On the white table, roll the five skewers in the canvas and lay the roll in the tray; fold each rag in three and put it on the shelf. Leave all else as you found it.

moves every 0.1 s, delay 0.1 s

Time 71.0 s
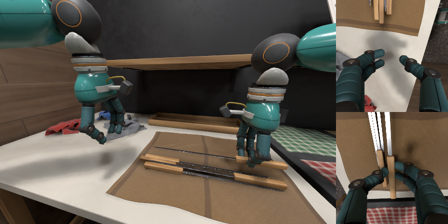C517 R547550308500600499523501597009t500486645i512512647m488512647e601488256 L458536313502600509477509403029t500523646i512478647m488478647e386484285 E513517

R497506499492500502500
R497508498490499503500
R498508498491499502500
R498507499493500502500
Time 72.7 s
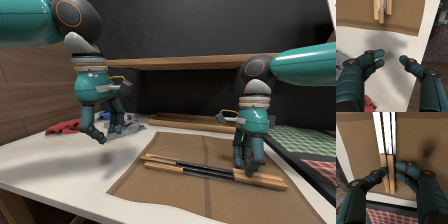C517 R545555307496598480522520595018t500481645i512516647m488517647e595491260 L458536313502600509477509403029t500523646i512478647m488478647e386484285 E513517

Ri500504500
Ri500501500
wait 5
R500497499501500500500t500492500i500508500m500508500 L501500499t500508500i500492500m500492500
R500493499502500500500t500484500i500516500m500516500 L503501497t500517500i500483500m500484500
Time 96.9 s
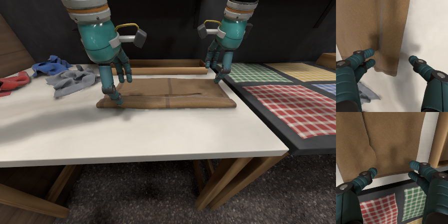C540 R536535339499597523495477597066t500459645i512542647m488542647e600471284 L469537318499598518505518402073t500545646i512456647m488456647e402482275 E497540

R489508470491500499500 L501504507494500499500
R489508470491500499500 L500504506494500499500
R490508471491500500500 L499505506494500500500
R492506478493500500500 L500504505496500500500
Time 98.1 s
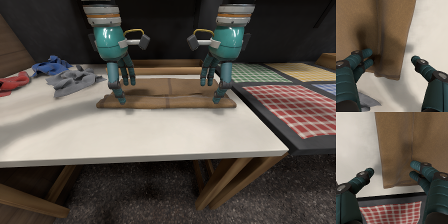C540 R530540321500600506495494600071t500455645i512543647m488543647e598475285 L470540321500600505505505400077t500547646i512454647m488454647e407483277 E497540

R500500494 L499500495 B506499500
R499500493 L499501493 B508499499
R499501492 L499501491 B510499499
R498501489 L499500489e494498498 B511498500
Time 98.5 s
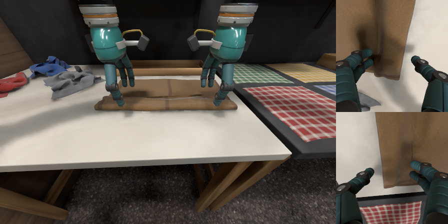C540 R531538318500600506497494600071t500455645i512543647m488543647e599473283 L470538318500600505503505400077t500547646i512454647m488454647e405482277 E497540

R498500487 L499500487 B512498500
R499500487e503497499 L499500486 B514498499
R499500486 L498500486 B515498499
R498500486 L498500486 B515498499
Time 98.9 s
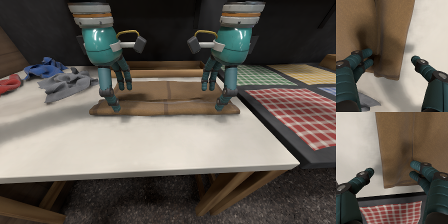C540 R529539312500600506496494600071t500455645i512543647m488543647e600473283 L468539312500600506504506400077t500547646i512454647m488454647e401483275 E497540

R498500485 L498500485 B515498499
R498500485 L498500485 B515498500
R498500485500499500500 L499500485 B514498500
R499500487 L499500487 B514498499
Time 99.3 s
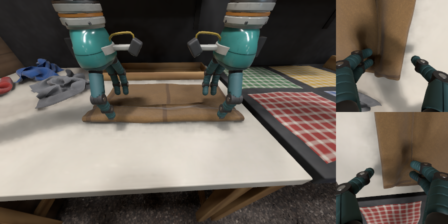C540 R529538309500600506496494600071t500455645i512543647m488543647e602473285 L469538309500600506504506400077t500547646i512454647m488454647e399482277 E497540

R499500489 L499500488 B512498499
R499500490 L499500489 B511499500
R499500490 L499500490 B509499500
R499500493 L499500493 B507499499
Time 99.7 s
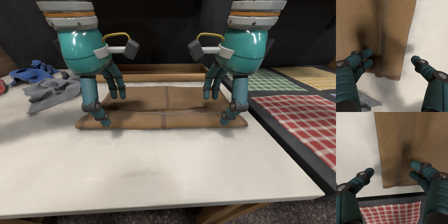C540 R528538303500600506496494600071t500455645i512543647m488543647e601474284 L467538304500600506503506400077t500547646i512454647m488454647e396483276 E497540

R500500495 L499500495 B505499499
R500500497 L500500497
hold
hold
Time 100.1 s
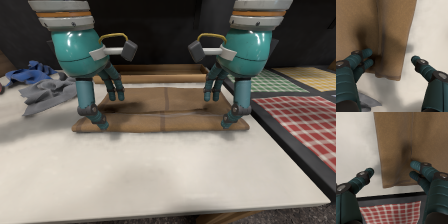C540 R526538299500600506495494600071t500455645i512543647m488543647e600474282 L465538298500600505505505400077t500547646i512454647m488454647e395483270 E497540

hold
hold
R500502500 L500502500
R500504500 L500505500
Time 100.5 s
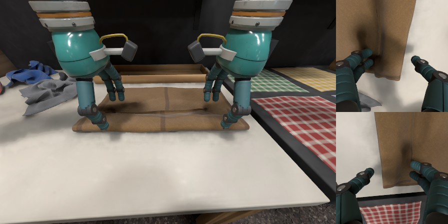C540 R526538299500600506495494600071t500455645i512543647m488543647e600474282 L465538299500600505505505400077t500547646i512454647m488454647e395483270 E497540

R500508500 L500509500499500500500
R500511501 L500511501499499500500
R500512501 L500512501499499500500
R500510501500499500500 L499511501
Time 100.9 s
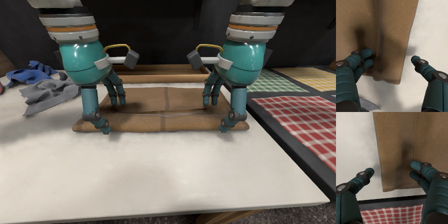C540 R526543300500600506495494600071t500455645i512543647m488543647e600476282 L465543299500600504506504400077t500547646i512454647m488454647e395485270 E497540

R500508500 L499509500
R500506500 L500506500
R500505500 L500505500
R500504500 L500504500
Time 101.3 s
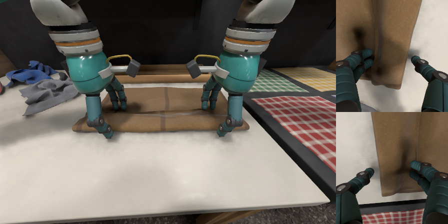C540 R526546300500600506494494600071t500455645i512543647m488543647e600478282 L465546299500600504506504400077t500547646i512454647m488454647e395487269 E497540

R500503500 L500503500
R500502500
L500501500
hold
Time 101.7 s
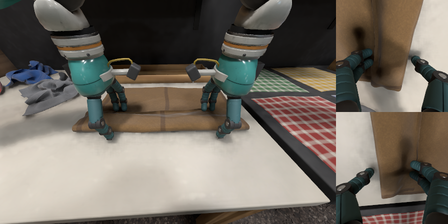C540 R526546299500600506494494600071t500455645i512543647m488543647e600478282 L465547299500600504506504400077t500547646i512454647m488454647e396487269 E497540

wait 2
Rt500505500i500495500m500495500 Lt500495500i500504500m500504500
hold
Rt500505500i500495500 Li500504500m500504500
Rt500505500i500495500m500495500 Lt500496500i500505500m500505500
Rt500505500i500495500m500495500 Lt500496500i500505500m500505500
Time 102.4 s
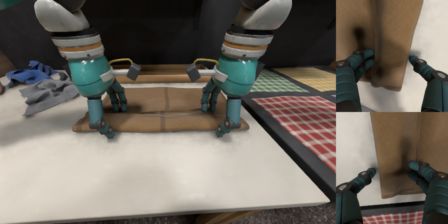C540 R526546299500600506494494600062t500460645i512539647m488539647e600478282 L465547299500600504506504400069t500543646i512458647m488457647e396487269 E497540

Rt500505500i500495500m500495500 Lt500496500i500505500m500505500
Rt500505500i500495500m500495500 Lt500496500i500505500m500505500
Rt500505500i500495500m500495500 Lt500495500i500505500m500505500
Rt500505500i500495500m500495500 Lt500495500i500505500m500505500
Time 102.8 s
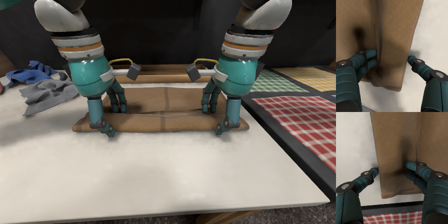C540 R526546299500600506494494600050t500466645i512533647m488533647e600478282 L465547299500600504506504400058t500538646i512463647m488463647e396487269 E497540

Rt500505500i500495500m500495500 Lt500495500i500505500m500505500
Rt500505500i500495500m500494500 Lt500494500i500505500m500505500
Rt500505500i500494500m500494500 Lt500494500i500506500m500506500
Rt500505500i500494500m500494500 Lt500494500i500506500m500506500
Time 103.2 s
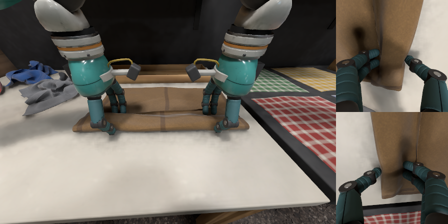C540 R526546299500600506494494600039t500472645i512528647m488527647e600478282 L465547299500600504506504400047t500532646i512469647m488468647e396487269 E497540

Rt500505500i500494500m500494500 Lt500494500i500506500m500506500
Rt500505500i500494500m500494500 Lt500493499i500506499m500506499
Rt500505500i500494500m500494500 Lt500498499i500507499m500507499
Rt500505500i500494500m500494500 Lm500503499
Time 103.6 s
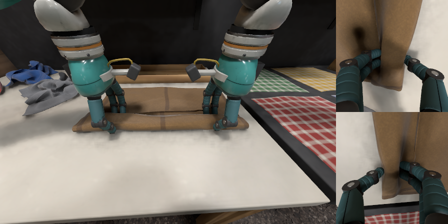C540 R526546299500600506494494600028t500476646i512522647m488521647e600478282 L465547299500600504506504400043t500531647i512472647m488471647e395487269 E497540

Rt500501499i500493499m500493499 Lt500494498i500504499m500504499
Rt500501499i500492499m500492499 Lt500487497i500506498m500507498
Ri500492499m500492499 Lt500483495i500510497m500510497
Rt500502499i500492499m500492499 Lt500482495i500511497m500512497
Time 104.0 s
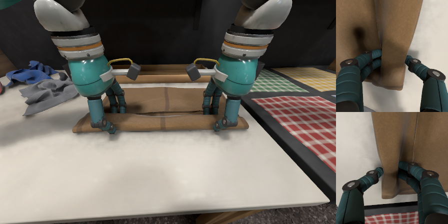C540 R526546300500600506494494600028t500473646i512519648m488518648e600478282 L465547299500600504506504400042t500531646i512473647m488471647e395487269 E497540

Rt500502499i500492499m500492499
Rt500504499i500495498m500495498
Rt500510498i500492497m500492497
Rt500516495i500489495m500489495
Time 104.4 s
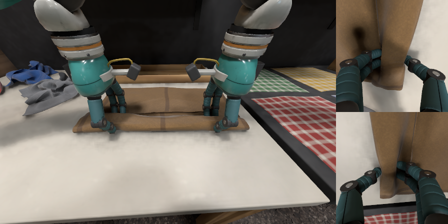C540 R526546300500600506494494600028t500471646i512517648m488515648e600478282 L465547299500600504506504400042t500531646i512473647m488471647e395487269 E497540

Rt500518495i500487495m500488495
Rt500517495
hold
hold
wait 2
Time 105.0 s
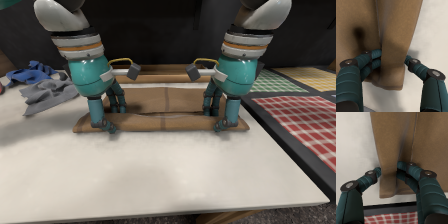C540 R526546300500600505494495600027t500472646i512517648m488516647e600478282 L465547299500600504506504400042t500531646i512473647m488471647e395487269 E497540

hold
hold
hold
hold
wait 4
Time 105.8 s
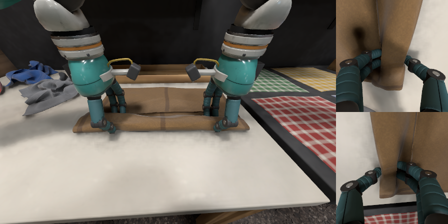C540 R526546300500600505494495600027t500472646i512517648m488516647e600478282 L465547299500600504506504400042t500531646i512473647m488471647e395487269 E497540

hold
hold
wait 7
R500500500498500500500 L500500500497500500500
R500500501495500500500 L500499500495500500500
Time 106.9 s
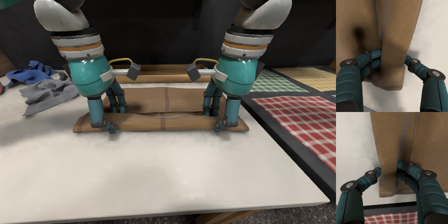C540 R526546299500600504494496600027t500472646i512517648m488516647e599478282 L465547299500600502506502400042t500531646i512473647m488471647e396487269 E497540

R500499501491500500500 L500498501492500500500
R500498501488500499500 L500497501489500499500
R500498501487500499500 L500496501488500499500
R500497501487499500500 L500496501488500500500
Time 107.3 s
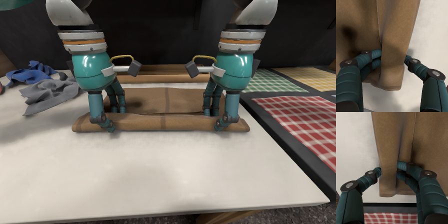C540 R526546300501599488495512599027t500472646i512517647m488516647e597478283 L465546299501599487505487401042t500531646i512473647m488471647e398487271 E497540

R500497501488499500500 L500497501488499500500
R500498501488500499500 L500497499488499499500
R499500500487500499500 L500497499488500499500
R500501498487500499500i500490496 L500499498487500500500
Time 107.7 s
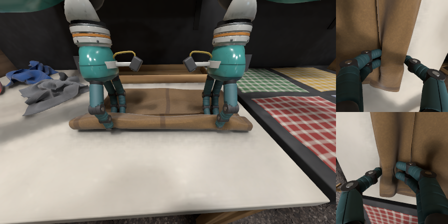C540 R526544300502596472494529596018t500477645i512515646m488509645e592479285 L465543298502596471506471404039t500529645i512476646m488471647e402487274 E497540

R501502497487500499500t500509497i500491497m500498500 L500502497486500500500
R500502498487500499500t500505499i500494498m500501501 L500502497486500500500e511497507
R500502498487500499500t500505499i500496500m500501501 L500501496487500499500e510492508
R500501498487499499500t500506499i500497500m500499500 L500501496487500499500e510492507
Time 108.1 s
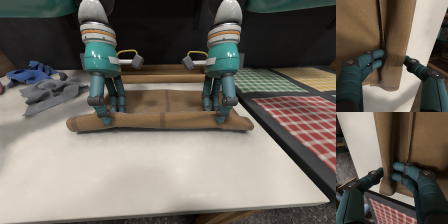C540 R526543299502588453495547588011t500479644i512510644m488506644e587481287 L465542297503588453505453412035t500527645i512477646m488473646e407485277 E497540

R501501498487499499500t500507498i500496500m500498500 L499502496487500500500i500505499e512493507
R501501497487500499500t500507498i500494499m500497499 L499502496487500500500t500489497i500504499m500509498e513495507
R500500496487500499500t500507498i500494498m500496499e486501505 L499502495486500500500t500490498i500504499m500506499e513496506
R500499496487500499500t500502500i500497500m500499501e485496506 L500502493486500500500t500496500i500501500m500502501e513497506
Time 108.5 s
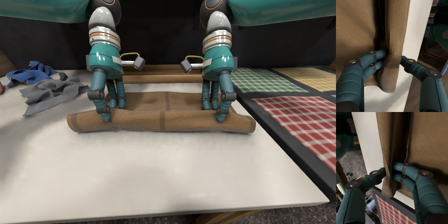C540 R526543297503577436495564577004t500485643i512507645m488505644e581483289 L465541296504577436504436423022t500520643i512482645m488480644e413482280 E497540

R500498497487500499500t500500501i500499500e484495505 L500501493487499499500t500499501i500499501m500500501e513498505
R500498496487500499500t500500501i500499501m500500501e483497504 L500500493487500499500t500498500i500500501m500501501e514499504
R500498496487500499500t500502500i500497500m500498500e483499503 L499500493487500500500t500497500i500501501m500503500e515500504
R501499495487500500500t500504499i500496499m500497499e483501503 L500499493487500500500t500495499i500503500m500504500e516501504
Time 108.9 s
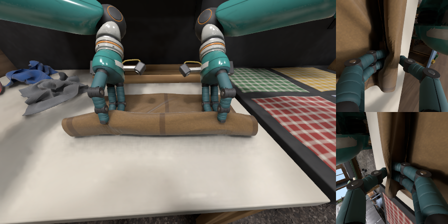C540 R526541295505561421497580560001t500486644i512505645m488504645e574482291 L466540292505561421504421439020t500518644i512482646m488480646e419481282 E497540

R501499495488500500500t500505499i500495499m500496499e483502502 L500499494487500499500t500494498i500504499m500505499e516503503
R500499495488500499500t500505498m500495498e482503502 L501499493487500499500t500494498i500505499m500505499e516506502
R500500493487499499500t500506498i500495498m500495498e478500503 L501500491487501500500t500494499i500505499m500505499e519501504
R500500493487499499500t500507497i500494498m500494498e475494504 L500500491488501500500t500495499i500505499m500505499e522492506
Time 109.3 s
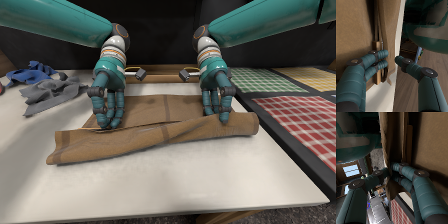C540 R527541292506544410497590544000t500488644i512503645m488501645e566483292 L466540289505544410502410457008t500511642i512487645m488486645e427483284 E497540

R500499496491500500500t500508497m500494498e479492503 L500499495492500500500t500495499i500505499m500505499e518490505
Ri500493497m500493497 Lt500495499i500505499m500505499e509496502
L500501499499500500500t500503504i500499503m500499503
Rt500509496 Lt500503504i500499503m500499503
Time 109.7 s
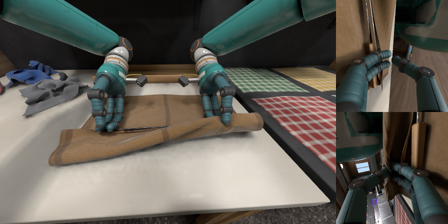C540 R527540291505537407497593537000t500488644i512502645m488501645e560481292 L466539287505537407502407463000t500507642i512492644m488491644e431480285 E497540

Lt500502503i500500502m500500502
R500500500 L500500500t500497501i500504501m500503501
Lt500496500i500505500m500504500
Lt500496500m500505500
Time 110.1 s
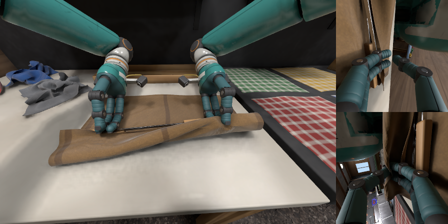C540 R527540291506537407497593537000t500489644i512502645m488501645e560481292 L466539287505537407502407463000t500507645i512493647m488492647e431480285 E497540

Lt500497499i500503499m500503499
Lt500493497i500506498m500506498
Lt500488494i500510496m500509496
Lt500490495i500508496m500507497
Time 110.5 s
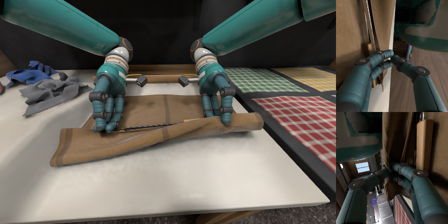C540 R527540291506537407497593537000t500489644i512502645m488501645e560481292 L466539287505537407502407463000t500504644i512496646m488496646e431480285 E497540

Lt500498499i500502499m500502499
Lt500499500m500501500
Lt500499500m500501500
L499498501502500500500t500502500i500498500m500497500
L499494501505500500500t500512501i500489501m500489501
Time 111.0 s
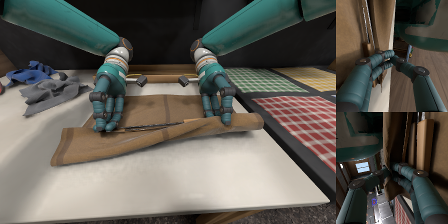C540 R527540291506537407497593537000t500489644i512502645m488501645e560481292 L466539287505537407502407463000t500505645i512496646m488495646e431479285 E497540

L498489502510500500500t500519501i500486500m500482501
L497485503514500501500t500518500i500482500m500483500
L496483504516500501500t500512500i500487500
L496483503517500500500
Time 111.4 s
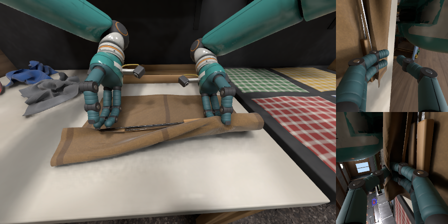C540 R527540291506537407497593537000t500489644i512502645m488501645e560481292 L465534288504552415503415448025t500522645i512481646m488479647e421467285 E497540

L495486502516500500500t500502500e477465494
L494488500516499501500
L494491499516499501500
L493492498516500501500
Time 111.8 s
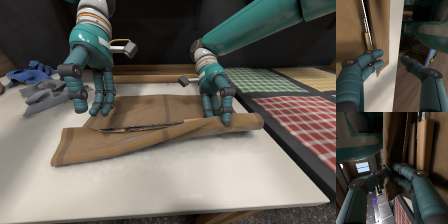C540 R527540291506537407497593537000t500489644i512502645m488501645e560481292 L462529289504574433505433426033t500525645i512476647m488476646e411452282 E497540

L493493498516500501500
L493493498516500501500
L493493497516500501500
L493494497516500501500e483477485
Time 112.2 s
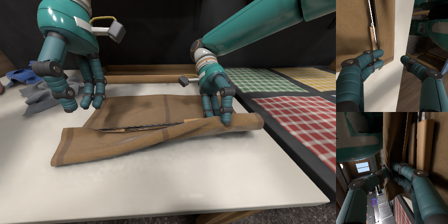C540 R527540291506537407497593537000t500489644i512502645m488501645e560481292 L459526289502588453506453412033t500525645i512476647m488476646e402443276 E497540

L493494497516500500500e485478484
L493494497516500501500
L493494497516500501500
L493495497516500501500
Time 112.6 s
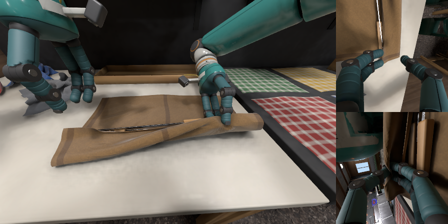C540 R527541291506537407497593537000t500489644i512502645m488501645e560481292 L456524288501597477506477403033t500525645i512476647m488476646e396434269 E497540

L494495498513500501500
L496496498508500500500
L499498499504500500500
hold
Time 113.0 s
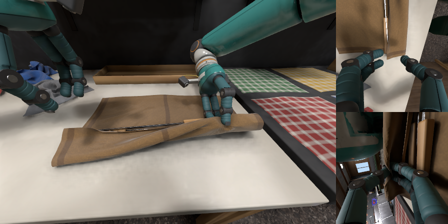C540 R527541291506537407497593537000t500489644i512502645m488501645e560481292 L454522287501600491506491401033t500525645i512476647m488476646e392431265 E497540

L500501500
hold
hold
R500499501502500500500
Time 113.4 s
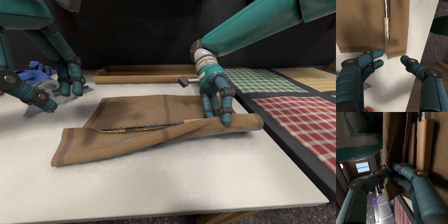C540 R527541291506537407497593537000t500489644i512502645m488501645e560481292 L454523287500600491506491401033t500525645i512476647m488476646e392431265 E497540

R500497502504500500500
R500495503508500501500
R500494505512500501500
R499493505513500500500
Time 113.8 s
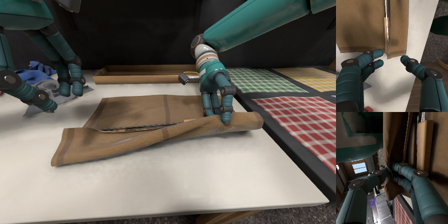C540 R527539292505547412496588547000t500489644i512502645m488501645e565474293 L454523287500600491506491401033t500525645i512476647m488476646e392431265 E497540

R499492505513501500500
R499493506514501501500
R500494507514500501500
R500496507513500501500e511477500
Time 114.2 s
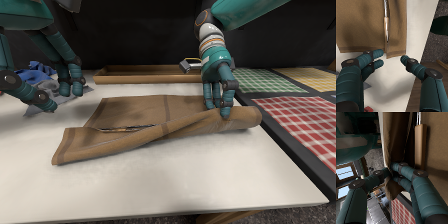C540 R526537295504563422496578563000t500489644i512502645m488501645e572464293 L454523287500600491506491401033t500525645i512476647m488476646e392431265 E497540

R500497508513500501500
R500499509514500500500
R500498509514500500500
R500499508513500501500
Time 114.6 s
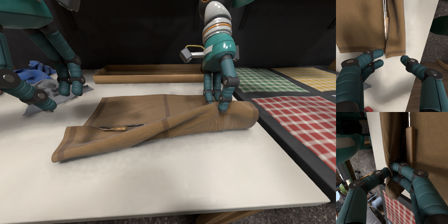C540 R526536299504578437495563577000t500489644i512502645m488501645e576455293 L454522287500600491506491401033t500525645i512476647m488476646e392431265 E497540

R499499508513500501500 L500500500
R499499507511500501500
R500499505507500500500
R501500502503501500500
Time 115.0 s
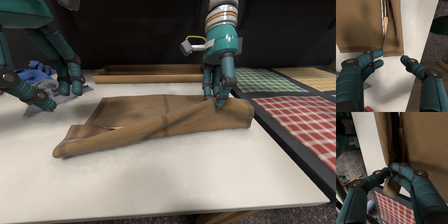C540 R526536303503588452495548588000t500489644i512502645m488501645e579451292 L454522287500600491506491401033t500525645i512476647m488476646e392431265 E497540

hold
hold
hold
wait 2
R500499498503499500500
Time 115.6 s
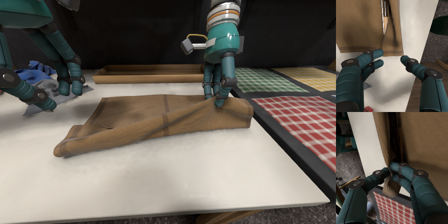C540 R526536303502588453495547588000t500489644i512502645m488501645e580450291 L454522287500600491506491401033t500525645i512476647m488476646e392431265 E497540

R500498494505499500500
R501496489508500500500
R501495486511501500500
R501494484512500501500e513477491
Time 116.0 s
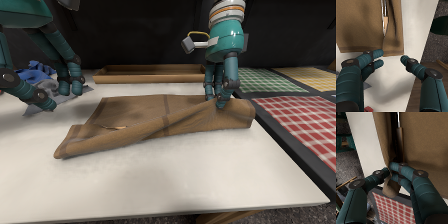C540 R526535300503592462495538592000t500489644i512502645m488501645e584445289 L454522287500600491506491401033t500525645i512476647m488476646e392431265 E497540

R501495483512500501500
R500497483512500501500
R500499483511500501500
R501502484509500500500
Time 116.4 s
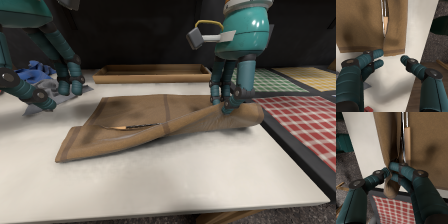C540 R526533293501598480494520598000t500489644i512502645m488501645e588436286 L454522287500600491506491401033t500525645i512476647m488476646e392431265 E497540

R501503484508500500500
R501504483508500501500
R501505483508500501500
R501506484508500500500
